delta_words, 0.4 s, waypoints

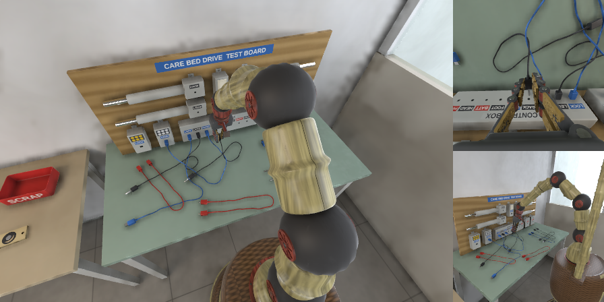R -34 724 654, -8 97 24, -94 1 -34, 17. Base. Head -19 52. Camera 1643, 0 79 61, 100 0 0

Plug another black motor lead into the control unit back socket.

R left 4 down 16 away 13 cw 1 close 17 B500500500 E500500
